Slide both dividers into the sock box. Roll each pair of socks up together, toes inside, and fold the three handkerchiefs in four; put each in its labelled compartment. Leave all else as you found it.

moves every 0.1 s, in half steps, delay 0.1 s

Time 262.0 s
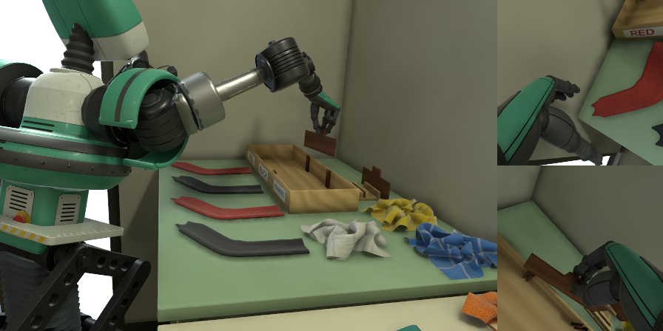C516 R564555566500600500589500545000t516539624i524553625m505552625r490543556l478542551e521505471 L438557574499600500457500410096t515512623i521394624m504394625r487393622l472396602e362561557

R488500506500482500500
R484500505500478500500
R485498504500478500500
R484498505500476500500
R482498507502476501500
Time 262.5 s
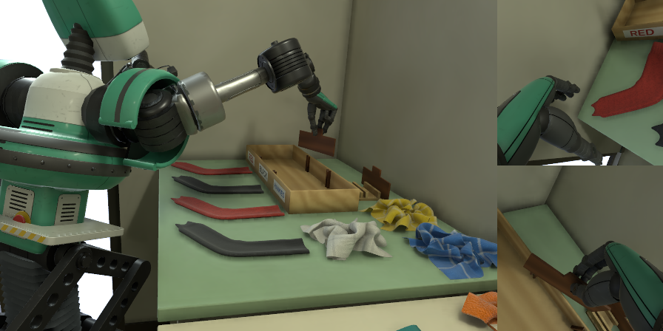C516 R561555567500600500581500558000t516539624i524553625m505552625r490543556l478542551e522505469 L438557574499600500456500410096t515512623i521394624m504394625r487393622l472396602e363561557

R482502507502474501500
R482502507500474500500
R482500507500474500500
R482498507500474500500
R482498507502472501500
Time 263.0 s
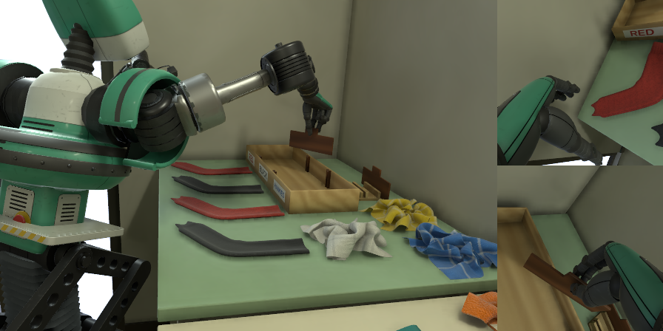C516 R557556569500600500567500575000t516539624i524553625m505552625r490543556l478542551e524507467 L438557574499600500456500410096t515512623i521394624m504394625r487393622l472396602e363561557

R480498507502472501500
R480500507502472501500t501526488
R480500507500472500500
R481500509500470500500
R481500509500470500500
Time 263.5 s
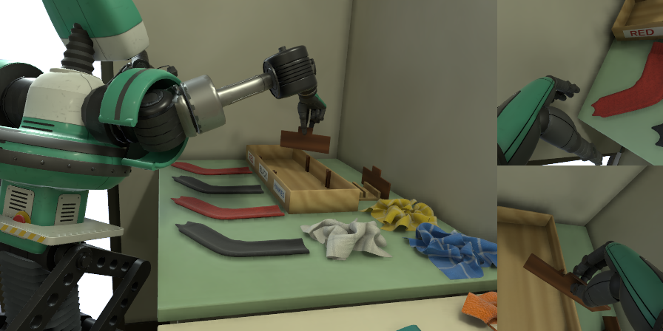C516 R552556571500600500546500589000t515539624i524553625m505552625r490543556l478542551e525509466 L438557574499600500457500410096t515512623i521394624m504394625r487393622l472396602e363561557

R480500507502470501500
R480500507502472501500
R480498507500472500500
R480500507500472500500
R480500507499472502500
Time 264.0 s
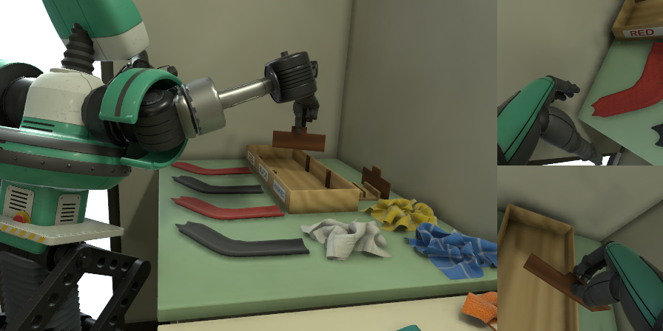C516 R547556573500600500523500597000t515539624i524553625m505552625r490543556l478542551e526511466 L438557574499600500457500410096t515512623i521394624m504394625r487393622l472396602e363561557

R481500509500472503500
R481500509500474500500
R482500507500474500500
R484500505500476500500
R484500505502476501500
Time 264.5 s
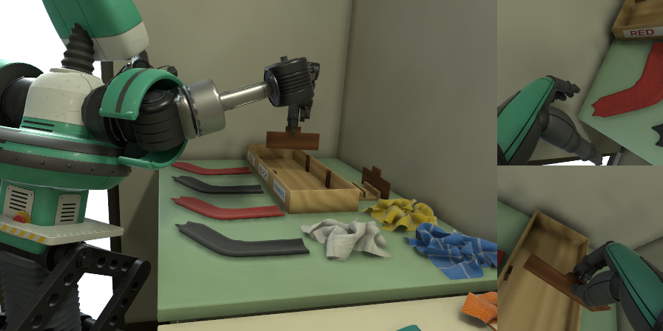C516 R542556575500600500499500600000t515539624i524553625m505552625r490543556l478542551e525514469 L438557574499600500457500410096t515512623i521394624m504394625r487393622l472396602e363561557

R484502505500476500500
R485506507500478500500
R489514504500484500500
R493522502500490500500
R497514500
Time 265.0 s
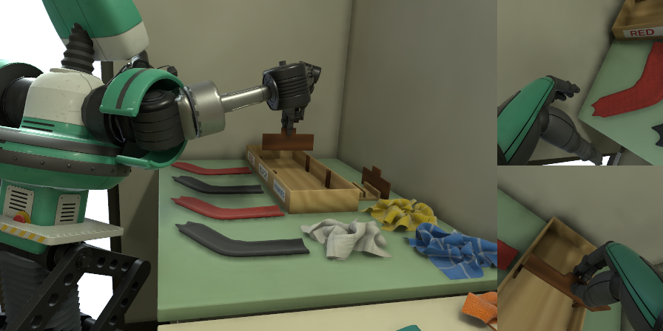C516 R539559577500600500482500598000t515539624i524553625m505552625r490543556l478542551e525516472 L438557574499600500457500410096t515512623i521394624m504394625r487393622l472396602e363561557

hold
R498498499
hold
hold
Ri496487494
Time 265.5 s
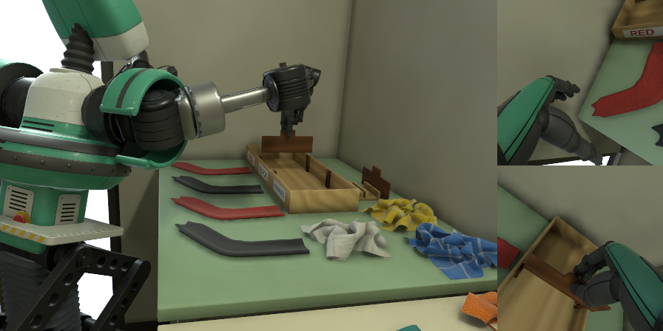C516 R539560577500600500481500598000t515539624i524553625m505552625r490543556l478542551e525517473 L438557574499600500457500410096t515512623i521394624m504394625r487393622l472396602e363561557

hold
R498500499502498501500
R497504500504498501500
R497506500506496502500
R497504500506494502500
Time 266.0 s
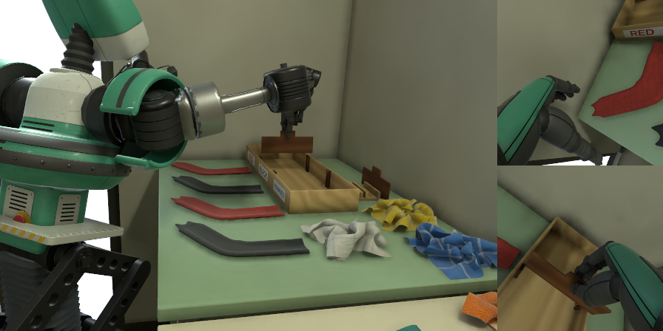C516 R538561577500600502480498598000t515539624i521554625m505552625r490543556l478542551e525518472 L438557574499600500457500410096t515512623i521394624m504394625r487393622l472396602e363561557

R496504499506494502500
R493506500506494502500
R494506501504496501500
R497502500
hold
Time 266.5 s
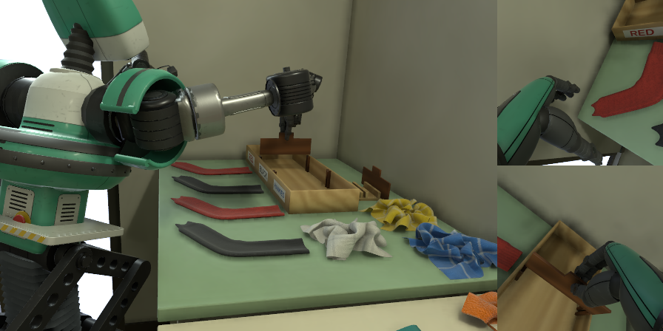C516 R537562577498600506475494597000t515539624i521554625m505552625r490543556l478542551e526520471 L438557574499600500457500410096t515512623i521394624m504394625r487393622l472396602e363561557

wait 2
R500502500
R500506500e498494499
R498508499e498492499
R498508499t500526489e498490499
R500506500
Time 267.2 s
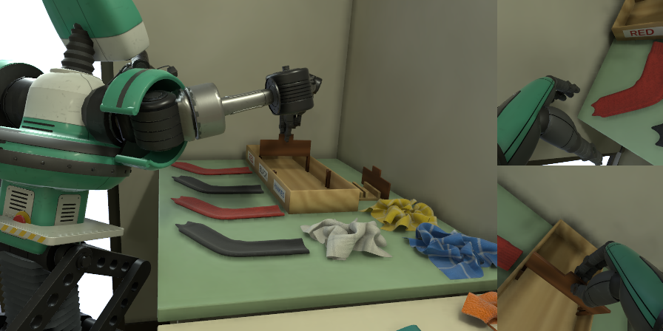C516 R537563577498600506475494597000t515539624i521554625m505552625r490543556l478542551e526519470 L439557574499600500456500410096t515512623i521394624m504394625r487393622l472396602e363562557

R500510500
R500500500
hold
R500500500
hold
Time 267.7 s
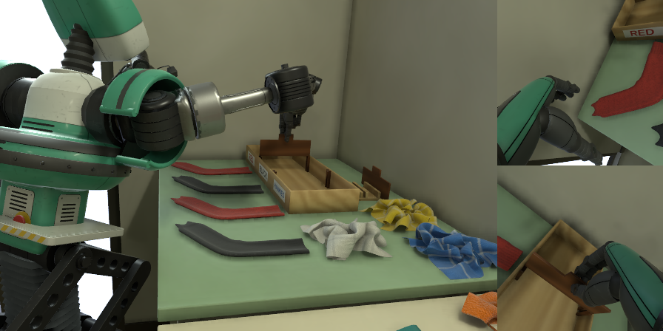C516 R537563577498600506475494597000t514539624i521554625m505552625r490543556l478542551e526518470 L438557574499600500457500410096t515512623i521394624m504394625r487393622l472396602e363562557

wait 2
R500498500
R500494500500498500500
R500494500500496500500
R498498499500494500500
R498500499500494500500
R501498498500494500500
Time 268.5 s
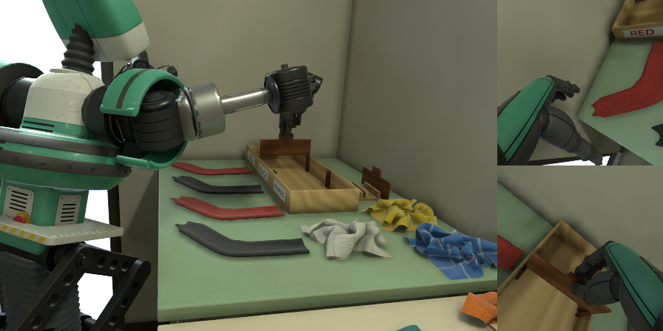C516 R537563577498600506473494596000t514539624i521554625m505552625r490543556l478542551e526518471 L438557574499600500457500410096t515512623i521394624m504394625r487393622l472396602e363562557

R501496498
hold
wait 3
R501498498
hold
hold
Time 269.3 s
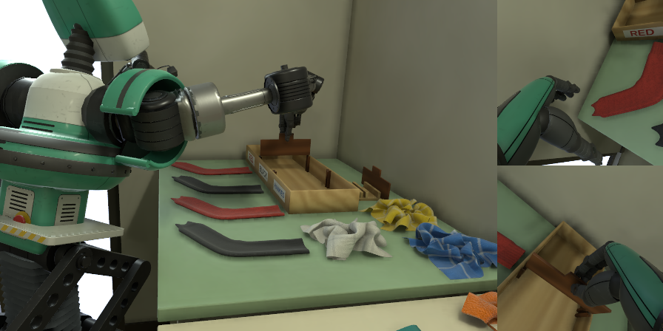C516 R537563577498600506471494595000t514539624i521554625m505552625r490543556l478542551e526518471 L438557574499600500457500410096t515512623i521394624m504394625r487393622l472396602e363562557

hold
R498502499
R498504499t499526488i499487494m500486492
R498508499
R498508499
R498508499
R500508500
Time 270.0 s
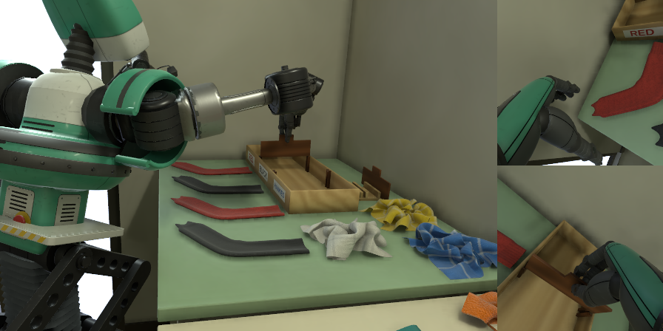C516 R537564577498600506471494595000t513538624i522553625m502552625r490543556l478542551e526519471 L438557574499600500457500410096t515512623i521394624m504394625r487393622l472396602e363562557

R500510500
R500510500
R501510498
R501512498
R500512500
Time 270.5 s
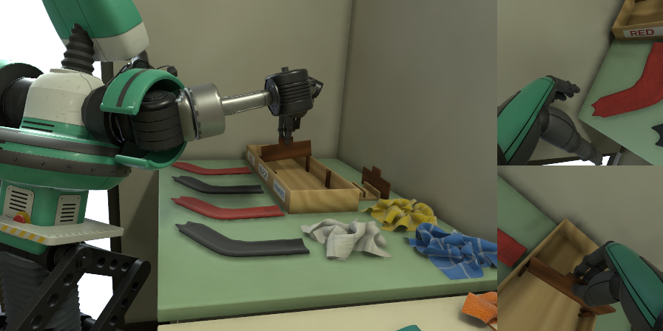C516 R537566577498600506471494595000t513538624i523553625m502551625r490543556l478542551e526520471 L438557574499600500457500410096t515512623i521394624m504394625r487393622l472396602e363562557

R500512500
R500512500
R501512498
R501512498
R501512498
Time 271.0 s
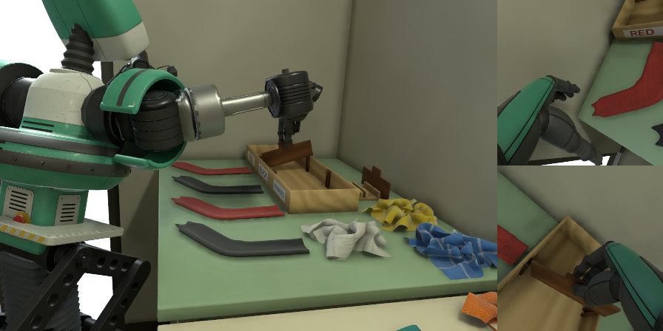C516 R537569577498600506471494595000t513538624i523553625m502551624r490543556l478542551e526521471 L438557574499600500457500410096t515512623i521394624m504394625r487393622l472396602e363562557

R500514500
R500514500
R500500500500500500500
hold
hold
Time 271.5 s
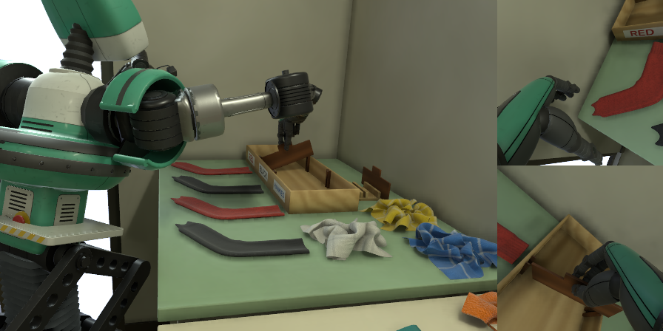C516 R537570577499600506471494595000t513538624i523553625m502551624r490543556l478542551e526521471 L438556574499600500456500410096t515512623i521394624m504394625r487393622l472396602e363562557

hold
R501500498
hold
hold
R500494500
